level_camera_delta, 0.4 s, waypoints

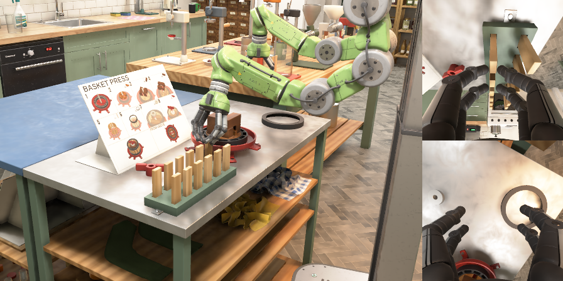R 201 437 1920, 1 98 19, 99 1 -10, 89, tips 19 -52 147, 18 53 147, -18 53 147, -18 -52 147. L -5 512 1359, -24 89 -39, 85 0 -53, 13, tips 18 14 146, 18 -14 147, -18 -14 147, -18 14 147. Base. Camera 630, 1 36 93, 100 -2 0

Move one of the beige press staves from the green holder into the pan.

R500500500t500500500i500500500m500500500r500500500 L501504500500500500487t500499500i500501499m500508500r500493500 B500500500
